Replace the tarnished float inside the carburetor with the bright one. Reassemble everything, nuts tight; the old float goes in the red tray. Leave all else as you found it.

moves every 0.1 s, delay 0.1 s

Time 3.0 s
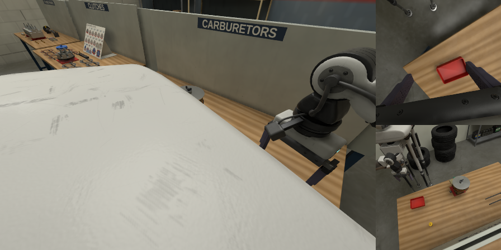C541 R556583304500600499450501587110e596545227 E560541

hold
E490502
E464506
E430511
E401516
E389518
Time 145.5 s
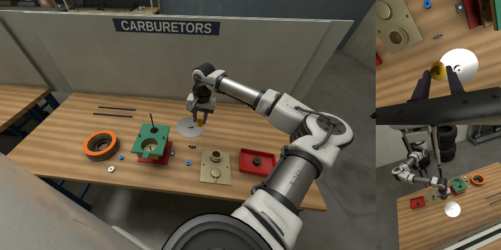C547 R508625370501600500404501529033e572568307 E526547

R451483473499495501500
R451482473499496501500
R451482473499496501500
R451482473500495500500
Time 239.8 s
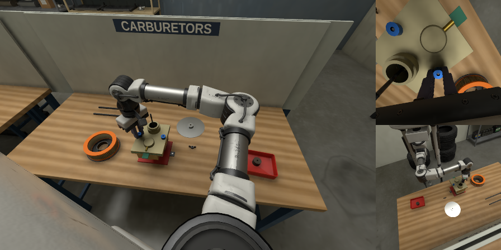C547 R448629356500600500439500420017e534574332 E526547

R500500500500553500500
R500500500500554500500
R500500499500555500500
R500500499499555500500e500499500
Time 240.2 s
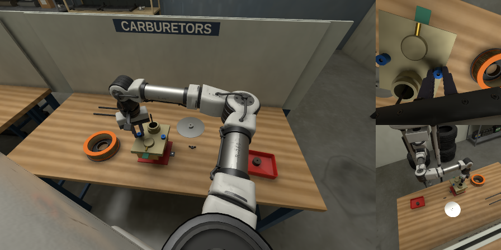C547 R448629356500600500404500471017e534572332 E526547

R500500499499555501500
R499500499499555501500
R499500499499555501500
R499500499499555501500e500500500
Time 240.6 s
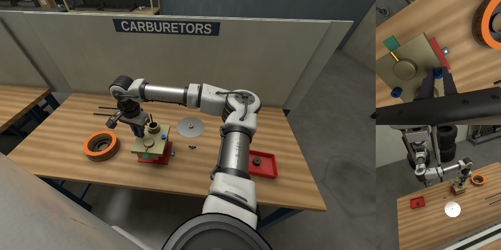C547 R448629356500600500411500546017e535571332 E526547

R499500499499555501500
R499500499499555501500
R499500500499555501500
R498500500500555501500
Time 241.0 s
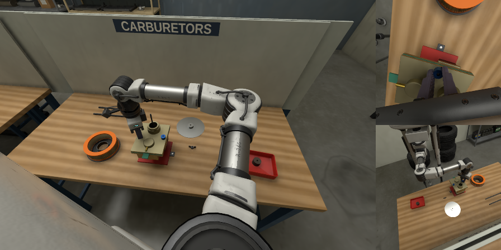C547 R448629356500600500478500598017e535570332 E526547

R498500500500556500500
R498500500499555501500
R498500500500549501500e499498500
R499500501500543501500
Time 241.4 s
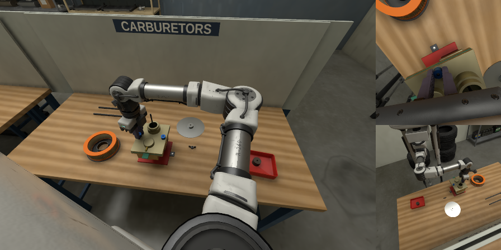C547 R448629355500600500544500590017e535568332 E526547

R499500501500541500500
R499500501499541500500
R499500501500541501500
R499500501500539501500
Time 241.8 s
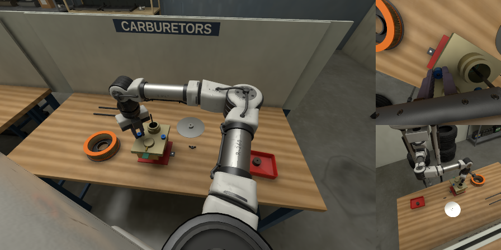C547 R448629355501600500586500551018e534567332 E526547

R499500500500526500500
hold
hold
R500500500500501501500
